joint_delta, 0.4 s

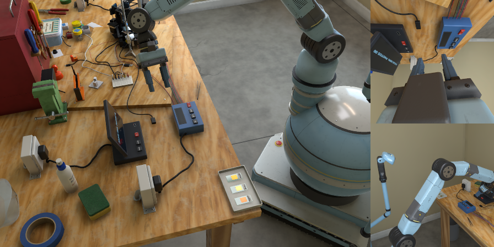R joints -48 34 -3 83 40 73 61, 558 604 146, -48 36 -80, -54 -84 -6, 47. Camera -33 1338 904, 39 -58 -71, -85 -52 -4

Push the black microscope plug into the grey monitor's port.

R555574537494624477496493
